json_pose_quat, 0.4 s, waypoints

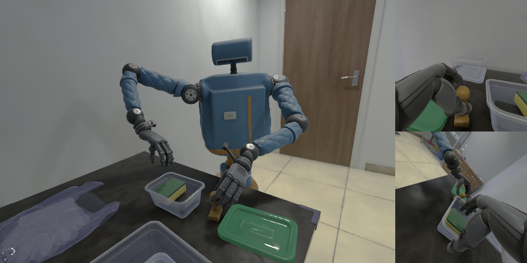R 408 -412 137, 20 2 -98, 64 76 14, 82, tips 17 -3 123, 28 96 124, 6 96 124, -17 97 121. L 586 -219 70, 20 -72 -66, -94 6 -34, 50, tips 17 -13 124, 27 -80 125, 6 -79 125, -15 -79 121. Camera 1093 -287 442, -96 5 -28, 8 99 -9
{"right": {"position": [0.408, -0.412, 0.137], "rotation": [0.093, 0.346, 0.933, 0.043], "gripper": 0.082, "thumb": [0.017, -0.003, 0.123], "index": [0.028, 0.096, 0.124], "middle": [0.006, 0.096, 0.124], "ring": [-0.017, 0.097, 0.121]}, "left": {"position": [0.586, -0.219, 0.070], "rotation": [0.165, 0.574, -0.709, 0.375], "gripper": 0.050, "thumb": [0.017, -0.013, 0.124], "index": [0.027, -0.080, 0.125], "middle": [0.006, -0.079, 0.125], "ring": [-0.015, -0.079, 0.121]}}

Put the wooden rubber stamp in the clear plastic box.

{"right": {"thumb": [0.016, -0.003, 0.123], "index": [0.028, 0.096, 0.125], "ring": [-0.017, 0.096, 0.121]}, "left": {"gripper": 0.035, "thumb": [0.017, -0.018, 0.124], "index": [0.025, -0.071, 0.125], "middle": [0.006, -0.069, 0.125], "ring": [-0.015, -0.071, 0.121]}}
